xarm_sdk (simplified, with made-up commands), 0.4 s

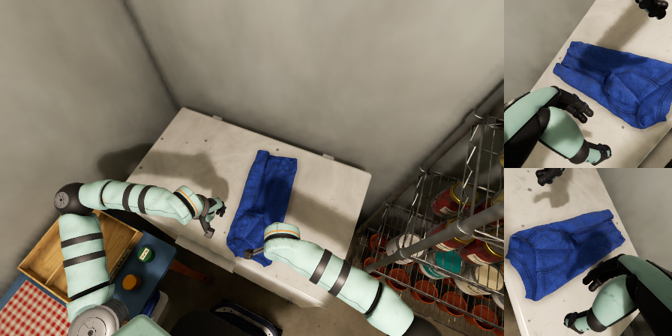R 446 -57 200, -29 -13 -95, 87 37 -32, 45, tips 13 11 105, 18 68 105, 3 68 105. L 439 144 201, -31 5 -95, -94 12 32, 44, tips 13 -12 105, 18 -68 106, 3 -68 105. Base. Camera 297 -120 966, 40 27 -88, 42 -90 -8
right.set_servo_cartesian([446.2, -56.9, 200.5, -161.5, 0.4, 113.0])
right.set_gripper_position(469)
right.move_thumb(12.9, 10.7, 104.7)
right.move_index(17.7, 68.0, 105.2)
right.move_middle(3.4, 67.6, 105.4)
left.set_servo_cartesian([439.0, 144.2, 201.3, 161.5, 0.3, -97.4])
left.set_gripper_position(462)
left.move_thumb(12.5, -11.6, 104.7)
left.move_index(17.6, -68.0, 105.5)
left.move_middle(3.5, -67.9, 105.1)
base.move(0.0, 0.0, 0.0)

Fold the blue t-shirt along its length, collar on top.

right.set_servo_cartesian([432.5, -46.1, 151.2, -169.4, 0.2, 112.0])
right.set_gripper_position(467)
right.move_thumb(13.0, 10.7, 104.2)
right.move_index(17.8, 68.3, 105.2)
right.move_middle(3.3, 67.9, 105.3)
left.set_servo_cartesian([425.7, 125.7, 150.8, 170.0, 0.1, -95.0])
left.set_gripper_position(470)
left.move_thumb(12.6, -11.2, 105.0)
left.move_index(17.8, -68.2, 105.5)
left.move_middle(3.5, -68.2, 105.4)
base.move(-0.1, 0.0, 0.0)
